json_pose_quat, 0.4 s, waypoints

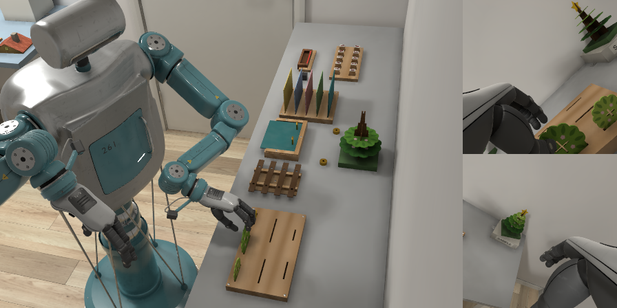R 496 -334 391, 0 0 -100, 100 0 0, 96, tips 15 -12 123, 21 106 124, 4 106 125. L 520 29 96, 40 15 -90, -85 -31 -43, 26, tips 15 -26 124, 21 -67 125, 5 -68 125. Base. Camera 1097 -653 1133, -49 57 -66, 80 59 -8
{"right": {"position": [0.496, -0.334, 0.391], "rotation": [0.001, -0.707, -0.707, -0.001], "gripper": 0.096, "thumb": [0.015, -0.012, 0.123], "index": [0.021, 0.106, 0.124], "middle": [0.004, 0.106, 0.125]}, "left": {"position": [0.520, 0.029, 0.096], "rotation": [0.180, -0.800, 0.559, -0.124], "gripper": 0.026, "thumb": [0.015, -0.026, 0.124], "index": [0.021, -0.067, 0.125], "middle": [0.005, -0.068, 0.125]}, "base": [0.000, 0.000, 0.000]}

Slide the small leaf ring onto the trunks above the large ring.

{"right": {"rotation": [0.000, -0.707, -0.707, 0.000]}, "left": {"position": [0.518, 0.028, 0.082], "rotation": [0.177, -0.803, 0.557, -0.120], "gripper": 0.027, "index": [0.021, -0.068, 0.125]}, "base": [0.000, 0.001, 0.001]}
